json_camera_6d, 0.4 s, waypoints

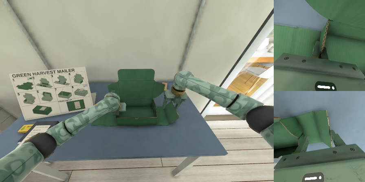R 212 100 581, -7 77 63, 100 5 4, 71. L -121 136 635, 1 39 92, 100 1 -2, 3. Base. Head 0 39. Camera 523, 0 -78 -63
{"right": {"position": [0.212, 0.100, 0.581], "rotation": [0.000, -0.634, 0.773, 0.998, 0.053, 0.043], "gripper": 0.071}, "left": {"position": [-0.121, 0.136, 0.635], "rotation": [0.014, -0.920, 0.392, 1.000, 0.009, -0.016], "gripper": 0.003}, "base": [0.000, 0.000, 0.000], "head": [0.000, 0.680]}

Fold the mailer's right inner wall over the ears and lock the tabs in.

{"right": {"position": [0.214, 0.111, 0.592], "rotation": [0.044, -0.782, 0.621, 0.981, 0.153, 0.122], "gripper": 0.038}, "left": {"position": [-0.121, 0.147, 0.644], "rotation": [0.010, -0.922, 0.387, 1.000, 0.005, -0.013], "gripper": 0.005}, "base": [0.000, 0.000, -0.001], "head": [-0.003, 0.682]}
